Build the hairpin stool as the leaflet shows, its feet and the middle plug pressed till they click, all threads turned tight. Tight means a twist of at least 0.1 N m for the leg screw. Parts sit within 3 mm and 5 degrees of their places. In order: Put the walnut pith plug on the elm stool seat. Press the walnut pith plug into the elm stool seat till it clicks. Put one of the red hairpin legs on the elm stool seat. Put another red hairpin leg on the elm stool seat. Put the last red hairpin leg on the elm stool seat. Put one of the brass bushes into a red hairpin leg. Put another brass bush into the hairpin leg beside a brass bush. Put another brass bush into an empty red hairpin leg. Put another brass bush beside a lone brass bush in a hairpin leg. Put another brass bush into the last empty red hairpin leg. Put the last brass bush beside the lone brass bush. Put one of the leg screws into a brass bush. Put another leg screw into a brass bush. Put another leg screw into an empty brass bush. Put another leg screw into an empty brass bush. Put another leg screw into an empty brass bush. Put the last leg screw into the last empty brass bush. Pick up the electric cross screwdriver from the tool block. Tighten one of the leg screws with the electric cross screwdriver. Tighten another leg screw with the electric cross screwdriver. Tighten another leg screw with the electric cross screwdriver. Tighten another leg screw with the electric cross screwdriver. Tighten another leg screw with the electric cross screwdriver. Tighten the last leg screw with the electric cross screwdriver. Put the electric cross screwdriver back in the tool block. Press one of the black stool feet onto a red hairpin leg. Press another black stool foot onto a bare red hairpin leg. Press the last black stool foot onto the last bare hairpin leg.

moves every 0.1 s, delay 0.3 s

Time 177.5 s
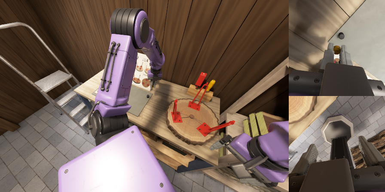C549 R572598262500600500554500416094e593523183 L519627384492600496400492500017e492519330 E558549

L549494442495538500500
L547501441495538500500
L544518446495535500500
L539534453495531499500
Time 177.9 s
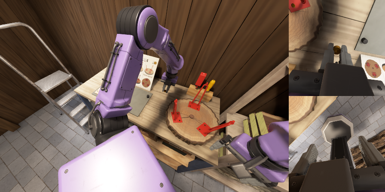C549 R572598262500600500554500416094e593523183 L540623368490599495412494546017e497517325 E558549

L531547464496524499500
L523551473497517499500
L514545484498510499500e521527512
L506535492e513522512
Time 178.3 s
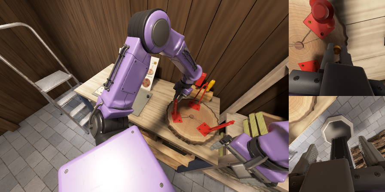C549 R572598262500600500554500416094e593523183 L556628349487599495440497580017e505520323 E558549

L502521498
hold
hold
L499500500
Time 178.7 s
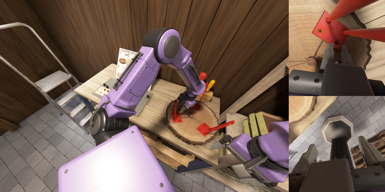C549 R572598262500600500554500416094e592523183 L562645341487599494454500589017e514531327 E558549

L499500500500500500500
L499501500
L499506500
L498512500
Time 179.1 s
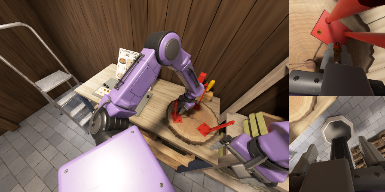C549 R572598262500600500554500416094e593523183 L563646341488599494454500589017e514531327 E558549

L497514500
L498512500
L498509499
L500507499
